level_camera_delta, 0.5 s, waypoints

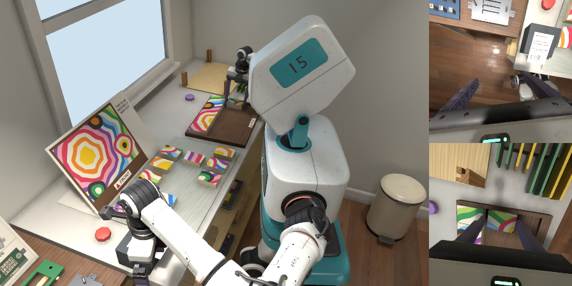R 115 902 1545, -12 99 4, 94 13 -32, 87. L -142 752 467, 0 100 0, 7 0 100, 128. Base. Camera 1805, 0 61 79, 100 -1 0

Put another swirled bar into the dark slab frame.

R486500505500500500500 L500500500 B500500500
